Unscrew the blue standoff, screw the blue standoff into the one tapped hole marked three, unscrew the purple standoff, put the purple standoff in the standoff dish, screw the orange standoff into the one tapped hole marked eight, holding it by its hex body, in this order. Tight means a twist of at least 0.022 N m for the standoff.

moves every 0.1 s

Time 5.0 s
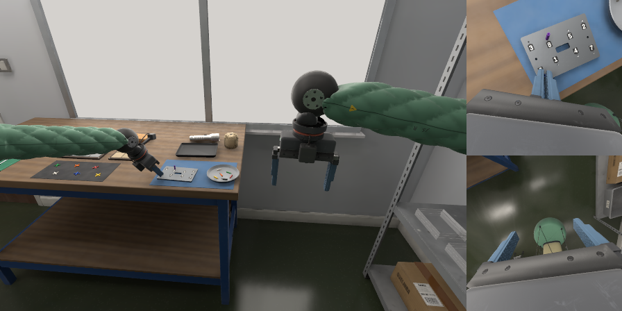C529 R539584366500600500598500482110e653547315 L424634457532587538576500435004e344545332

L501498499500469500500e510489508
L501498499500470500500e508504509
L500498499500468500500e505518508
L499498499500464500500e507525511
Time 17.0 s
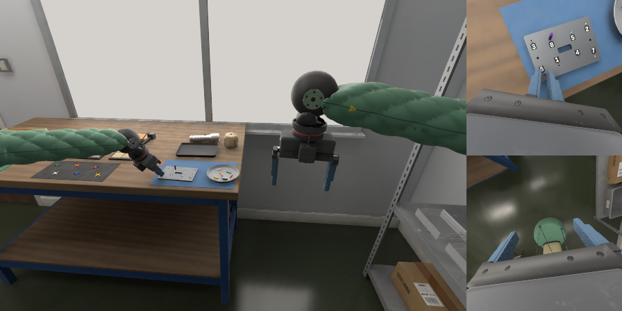C529 R539584366500600500598500482110e653548315 L424634457531587539577500437013e342550331

L502498498500533500500
L502498498500533500500
L502498498500536500500
L501498498500540500500
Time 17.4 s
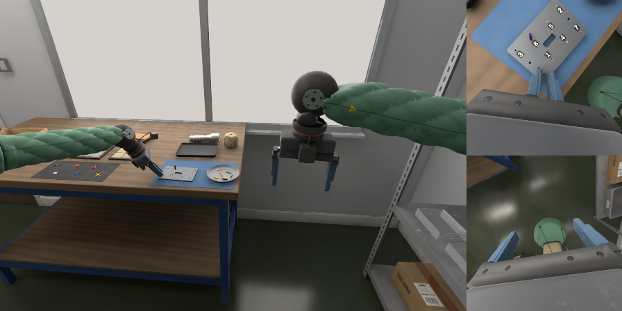C529 R539584366500600500598500482110e653548315 L424634456547587515531500405013e344558334

L501497498500542500500e531515530
L501498498500546500500
L501498497500550500500e547511538
L501499497500554500500
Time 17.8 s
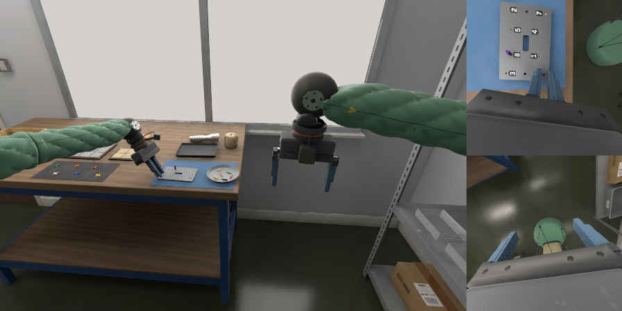C529 R539585366500600500598500482110e653548315 L424635456547586481462500407013e356563345

L501497498500556500500e563509543
L500498497500559500500
L500497497501560501500e564502536
L499497497501548501487
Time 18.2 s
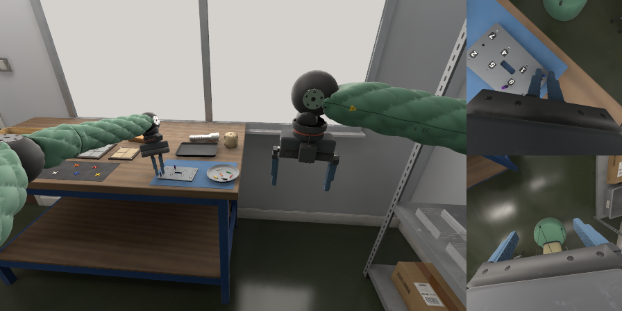C529 R539585365500600500598500482110e653548314 L424634455518586453406501467013e377563358

L499496498500525502500
hold
R499498499 L499498499500501501500
hold
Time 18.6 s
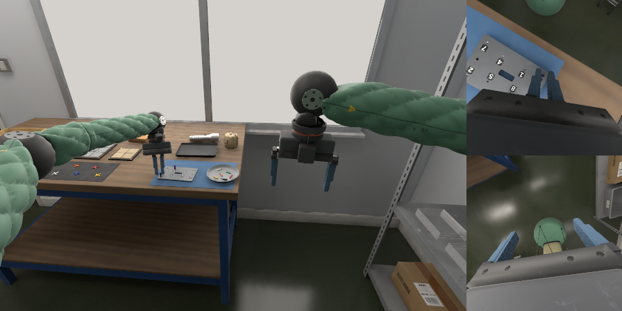C529 R539584365500600500598500481110e653548315 L423634455511586451402500480005e382563361

R501499499
L501498499
hold
L502499499501489500500
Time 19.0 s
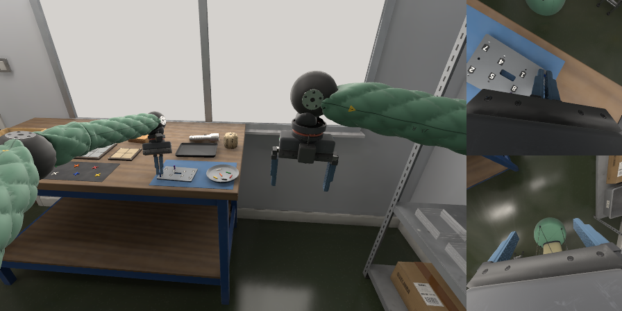C529 R539585365500600500598500482110e652548315 L423634455511586451402500478004e382563361

R501499499 L502499498501467500500e488506494
L501499498501449500500
L500499499500441500500e459506475
R500498498 L500499499500441500500
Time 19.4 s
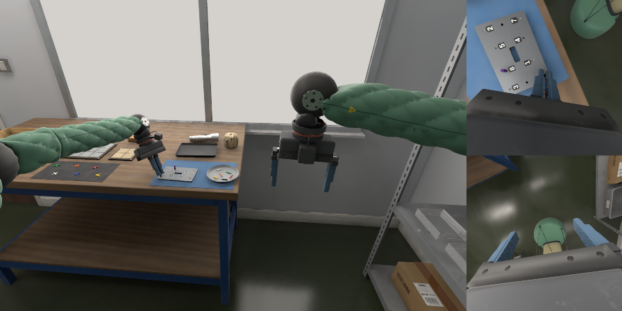C529 R539585365500600500598500481110e653548315 L424634455541587472442501418004e367563352

L500499499499443501500e460502471
R502499499e497504503 L500499500499447500500e467496474
R502500499e499504502 L501499500500451500500
Re497502503 L500499499500454501500
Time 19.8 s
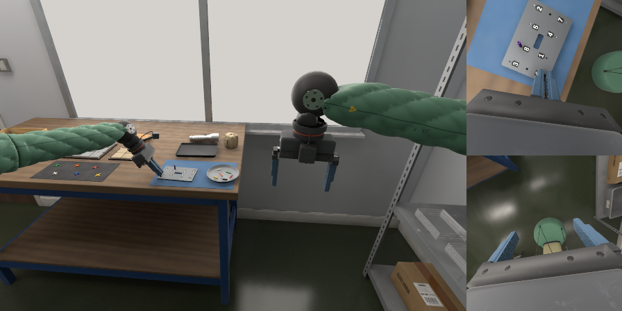C529 R539585366500600500598500482110e653548315 L424634456549587508515501401004e349560339

L500499499499458500500
L500499499500462500500
L500499499500464500500e496488495
L500499498499467500500
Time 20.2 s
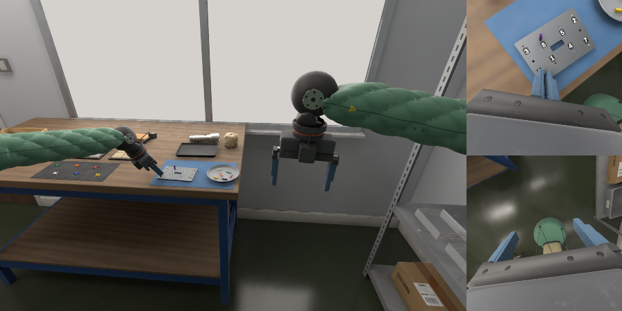C529 R539584366500600500598500482110e653548315 L424634457538586533565500424004e342555332

L500499498499467500500
L500499498500467500500e507487506
L500499498500468500500
L500499498499467500500e513496513
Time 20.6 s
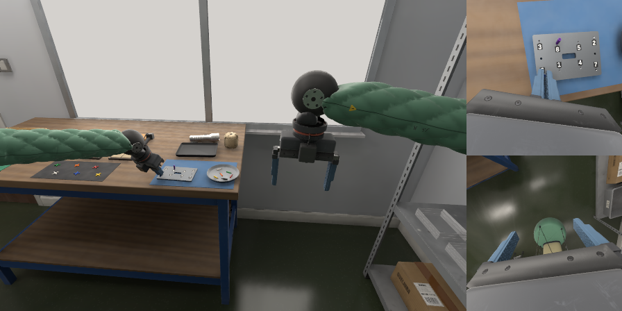C529 R539584366500600500598500482110e653547315 L423633457519586547592500462004e342548331

L500499499499466500500
L500499499500464500500
R500498499 L501499499500462500500
L501499499500458500500e530498528
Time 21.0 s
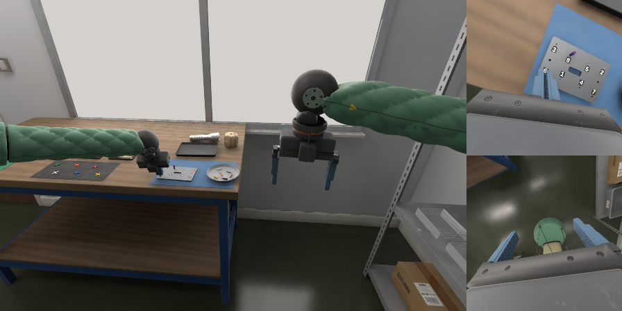C529 R539584366500600500598500482110e653547315 L423633457496587550600500507004e347547336

L501499498500453500500
L501499498500448500500e542501535
L501499498500444500500e549503538
L501499498501442500500e552504537
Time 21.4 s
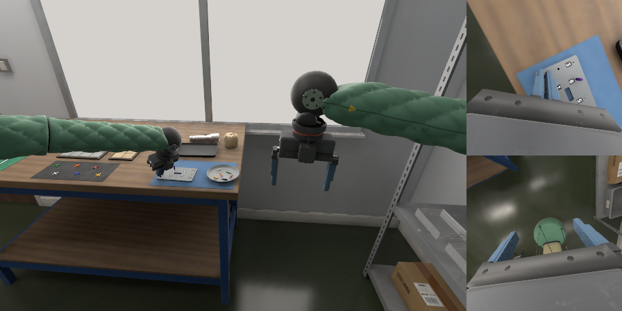C529 R539584366500600500598500482110e653548315 L422634456460587529559500581004e361546348

L501499498501440500500
L501499497500441500500e550515531
L502499497500441500500
L502499497501441500500
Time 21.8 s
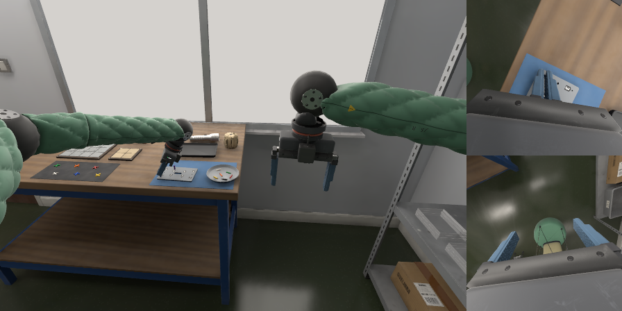C529 R539585366500600500598500482110e652547315 L422634456450587493486500599004e378550359

L502499497501442500500e537526519
L501499498500458500500
L502499498500482500500
hold
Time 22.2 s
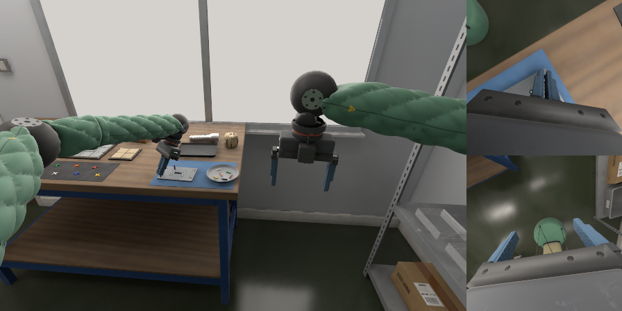C529 R538585365500600500598500482110e652547315 L422634455463586466434501575004e386556363

hold
L501499499500500500510
L501499499500500500509
R501499499
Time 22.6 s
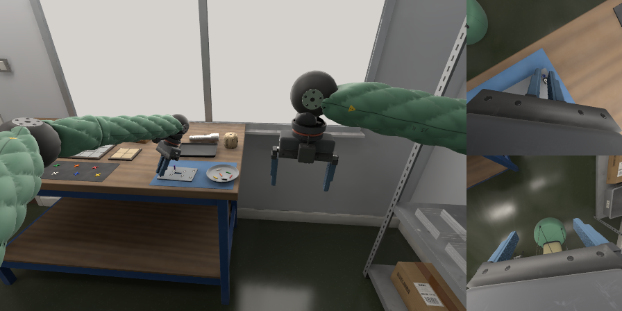C529 R539585366500600500598500482110e652547315 L422634455462586467433500575013e386556363

L501498498
L501497498500501499500
L500497498500517499500e506498503
L500498499500540500500
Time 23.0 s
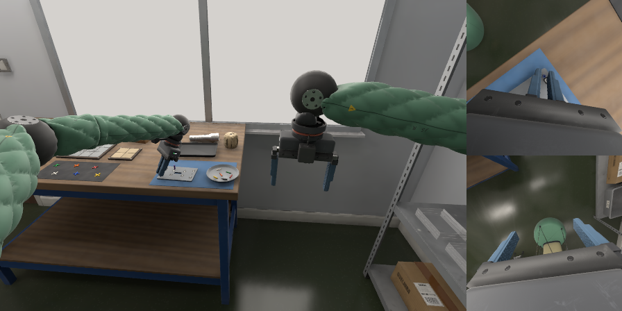C529 R538584365500600500598500482110e652547315 L422634455458587473447501585013e385554362

L500497500500555500500e486489493
L500498500500560500500
L500497500500559500500e472491484
L500499500500559500500
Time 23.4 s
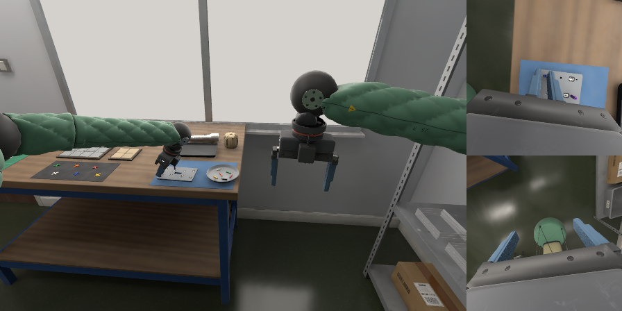C529 R539584365500600500598500482110e652547315 L422634456452587515531500595013e372548355

L501498501500558500500e466497478
L501499500500559500500
L502498500500556499500e466504475
L501499499500551499500
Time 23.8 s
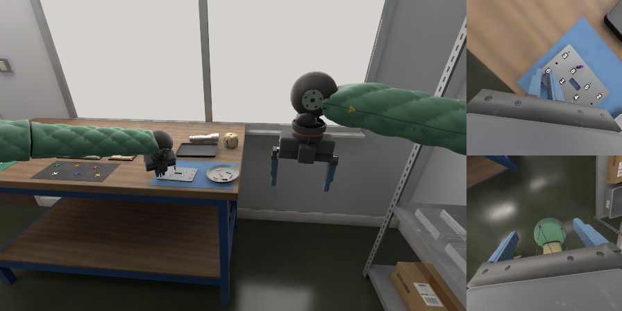C529 R539585366500600500598500482110e653548315 L423634456476587544588501548013e354547343

L502498500500547499500e478504481
L501499499500542499500e486500487
L501497500500537499500
L501498499500535500500
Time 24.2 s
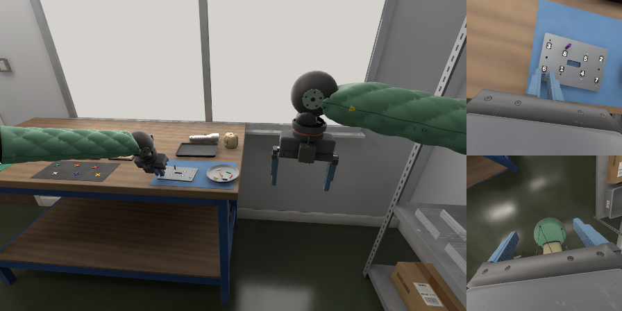C529 R539584366500600500598500482110e653548315 L423634457510587549598500480013e345547334

L501498499500534500500e496509497
L501498499500533499500
L501498499500533499500
L501498498500534500500
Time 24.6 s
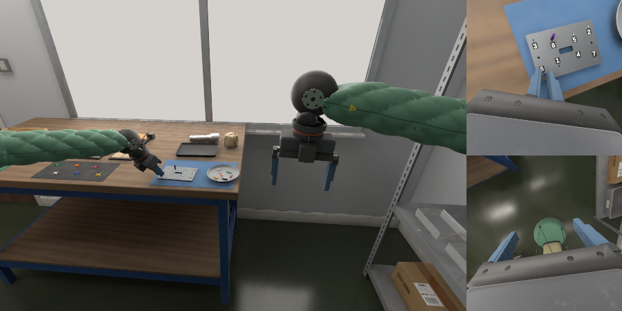C529 R539584366500600500598500482110e653548315 L424634457532587539577500436013e342550331

L502498498500534500500e509515511
L502498498500534500500
L502497498500535500500
L501499498500538500500
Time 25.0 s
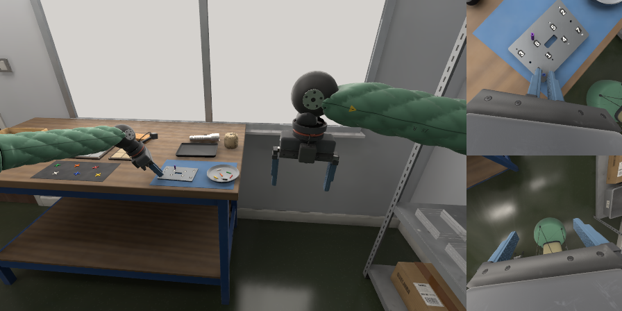C529 R539585366500600500598500482110e653548315 L424634456547587518536500407013e344557333

L501498498500541500500e527516527
L501498497500545500500
L501497497501549500500e543511537
L501498497500552500500
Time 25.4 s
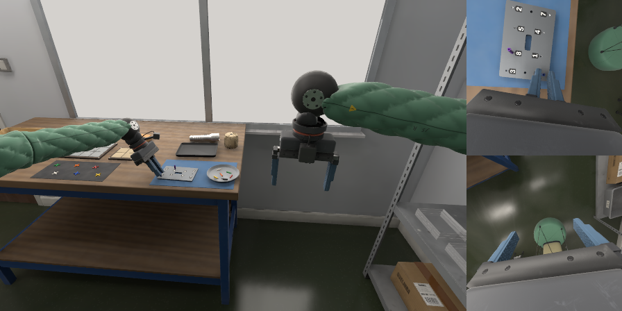C529 R539585366500600500598500482110e653548315 L424634456548586485469500405013e355561343

L501497498500552500500
L501499497500552501500e561504540
L500498497501553501500e562497538
L499496498501555501487
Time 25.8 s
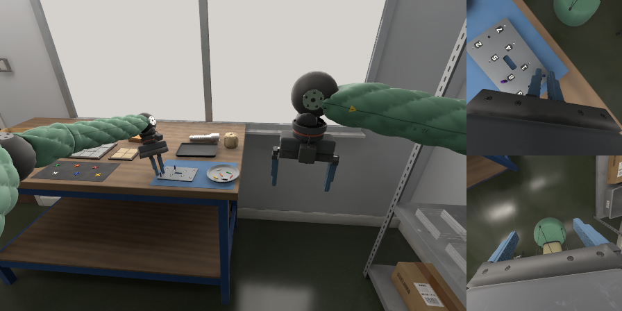C529 R539585365500600500598500482110e653548314 L424634455524586456411501454013e374561357

L499497498500541501500
L499497498500519502500
hold
R499498498 L499498499500500501500
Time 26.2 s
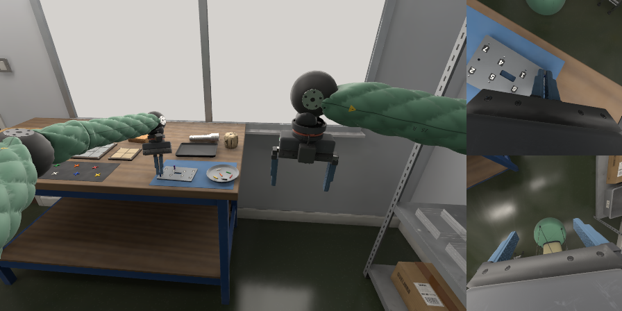C529 R539585365500600500598500481110e652547315 L423634455511586451402500480004e381561361

L501498499500483500500e505505502
R501499499 L502499499501459501500
R501499499 L500499499501444501500e465508482
Re499504502 L500499499500441500500e459504475
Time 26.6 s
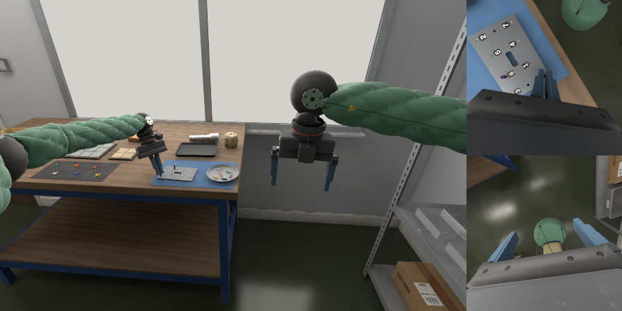C529 R538584365500600500598500481110e652548315 L424634455536587466430500428004e371561355

L500499499500442500500
R502499499 L500499500500444500500e461499472
L501499500500447500500
R502499499 L501499500499452500500e476493478
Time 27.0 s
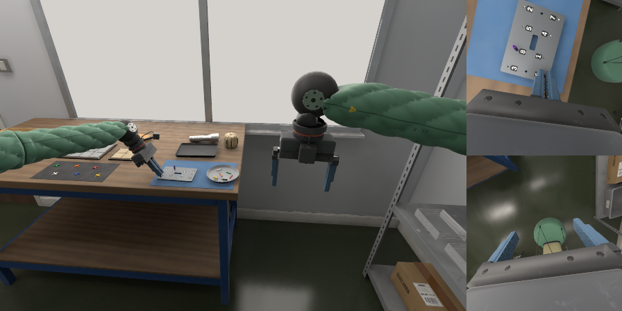C529 R539585366500600500598500482110e653548315 L424634456550587497494501400004e351559341

L500499499499455500500
L500499499500459501500
L500499499500463501500e495486494
L500499498500465500500
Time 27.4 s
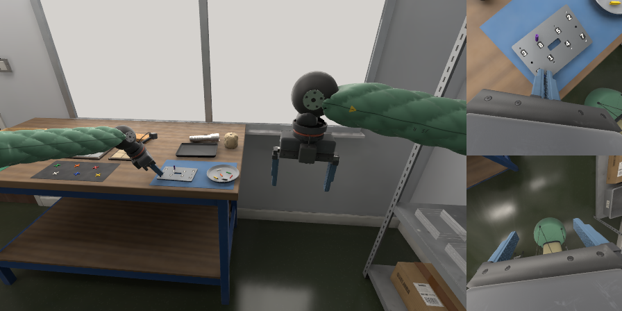C529 R539585366500600500598500482110e653548315 L424634457542587527553501415004e343553333

L500499498499467500500
L500499498499468500500e507484505
R500499499 L500499499500467500500
L501499498500468500500e509502510
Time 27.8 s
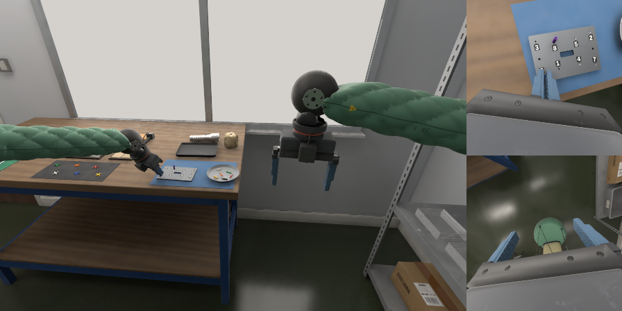C529 R539584366500600500598500482110e653548315 L423633457523586545589500454004e343545332

L501499498500467500500e509510511
L500499499500465500500
L500499499500465500500
L501499499500462500500
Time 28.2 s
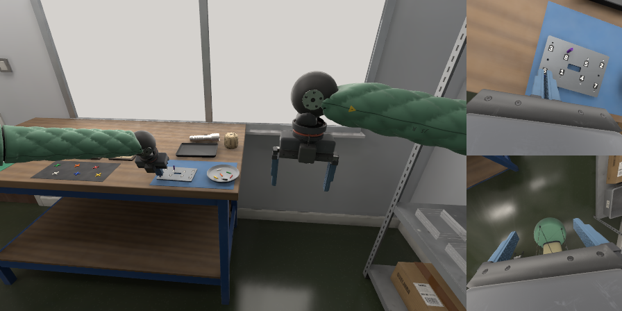C529 R539585366500600500598500482110e653548315 L423634457498587550600501503004e346547335

L501499499500457500500e531498528
L502499498501452499500
L502499498501448500500e544498535
L501499498500443500500
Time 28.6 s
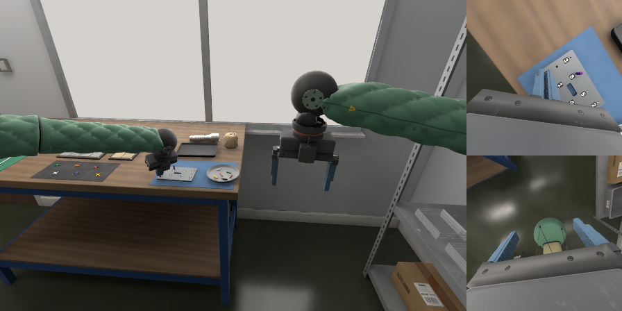C529 R539584366500600500598500482110e653548315 L422634456465587536572500569004e358545346

L502499498500442500500e553506537
L501499497501441500500
L502499498501441500500e549517530
R500498498 L501498497500441500500
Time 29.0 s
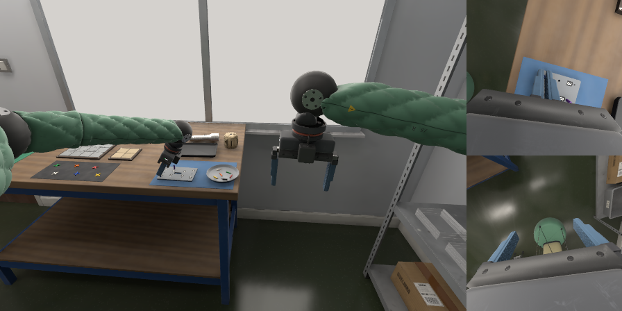C529 R539585366500600500598500482110e652548315 L422634456450587496494501600004e376548357

L502499498501441500500e543523523
L502499497501443500500
L502498498501462501500
hold
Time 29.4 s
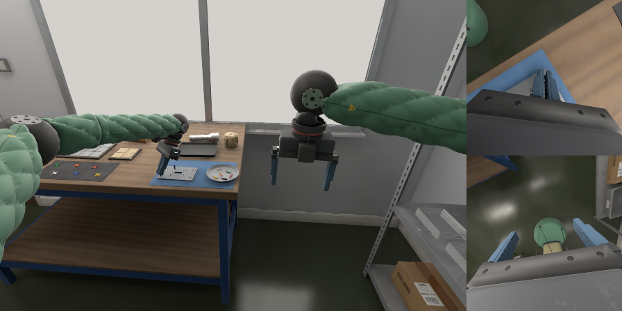C529 R539584365500600500598500482110e652548315 L422634455462586466434501575004e386554363

L501498499501498500500
hold
L501498499500500500510
R501499499 L501498499500500500509
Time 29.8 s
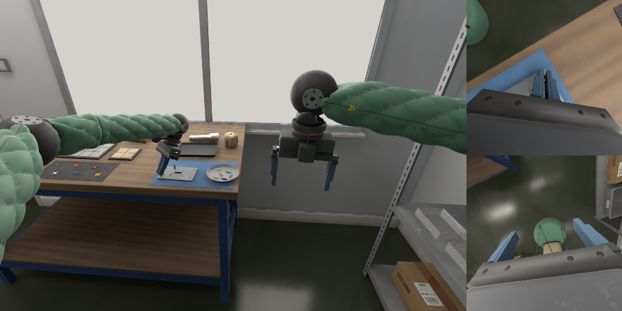C529 R539584365500600500598500482110e652548315 L422634455463586466433500575004e386554363

hold
L501498499
L501498499500503500500
L500498499500522500500e505495501
